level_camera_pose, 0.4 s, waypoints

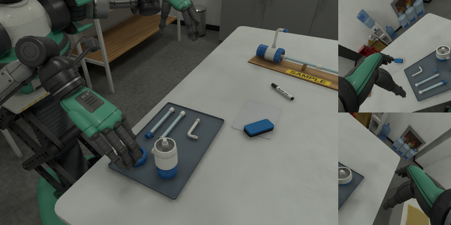R -131 375 363, 0 100 1, 86 0 -50, 96, tips 15 -12 123, 21 106 124, 4 106 125, -13 107 122, -28 104 102. L 12 302 765, 0 100 1, -86 0 50, 96, tips 15 12 123, 21 -106 124, 4 -106 125, -13 -107 122, -28 -104 102. Base. Camera 667, -3 63 78, 100 4 0
R467594341500600501586500450096t500500500i500500500m500500500r500500500l500500500 L503576441500600501414500550096t500500500i500500500m500500500r500500500l500500500 B500500500

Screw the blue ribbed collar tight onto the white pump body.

R468593343500600500586500450096 L504576443500600500414500550096 B502483497
